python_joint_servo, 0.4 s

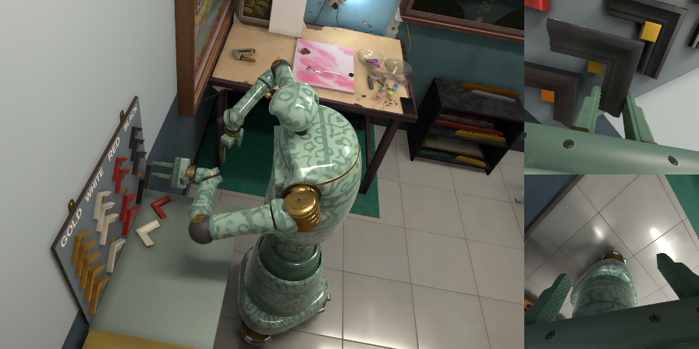R joints 29 83 -59 126 79 -74 103, 300 -378 -8, 0 1 -100, -56 -83 0, 110. L joints 79 7 -104 97 11 -105 1, 576 -59 192, 99 -14 -4, -7 -70 71, 28. Torso joints 279. Base. Camera 322 1000 1389, -9 -67 -74, -99 0 12
right.servo_j([0.500, 1.454, -1.031, 2.202, 1.384, -1.292, 1.796])
right.gripper.move(0.110)
left.servo_j([1.372, 0.122, -1.818, 1.698, 0.196, -1.835, 0.016])
left.gripper.move(0.028)
torso.move(0.279)
base.move(0.000, 0.000, 0.000)

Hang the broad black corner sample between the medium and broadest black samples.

right.servo_j([0.500, 1.455, -1.031, 2.201, 1.384, -1.291, 1.795])
left.servo_j([1.365, 0.104, -1.824, 1.660, 0.162, -1.833, 0.034])
left.gripper.move(0.000)
